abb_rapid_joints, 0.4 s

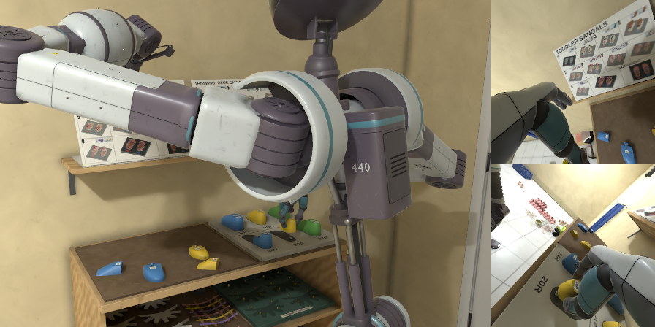R joints -14 63 15 106 96 -63 -75, 462 -513 87, 18 -4 -98, 35 94 2, 20, tips 22 29 153, 23 84 154, 9 56 78. L joints 119 41 -88 113 74 -86 73, 648 66 521, 0 0 -100, -100 0 0, 119, tips 22 14 152, 30 -130 154, 6 -130 154. Torso joints 557. Camera -485 877 688, 63 -75 -22, -77 -64 0
T_ROB_R: MoveAbsJ [-14.2,63.4,15.3,105.7,96.4,-62.9,-74.6], vmax, fine, tool0;
T_ROB_R: g_MoveTo 20.2;
T_ROB_R: Set_thumb [22.4,29.2,153.0];
T_ROB_R: Set_index [23.4,83.7,154.3];
T_ROB_R: Set_middle [8.9,55.9,78.1];
T_ROB_L: MoveAbsJ [118.7,40.9,-88.4,113.3,73.5,-86.0,72.8], vmax, fine, tool0;
T_ROB_L: g_MoveTo 119.0;
T_ROB_L: Set_thumb [21.5,13.6,151.9];
T_ROB_L: Set_index [29.9,-129.6,153.6];
T_ROB_L: Set_middle [5.8,-130.2,154.5];
Set_torso [556.9];

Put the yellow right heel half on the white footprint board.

T_ROB_R: MoveAbsJ [-13.3,62.7,13.4,104.5,95.8,-62.3,-75.6], vmax, fine, tool0;
T_ROB_R: g_MoveTo 5.2;
T_ROB_R: Set_thumb [25.2,53.2,146.9];
T_ROB_R: Set_index [26.7,60.7,147.3];
T_ROB_R: Set_middle [8.9,56.0,78.0];
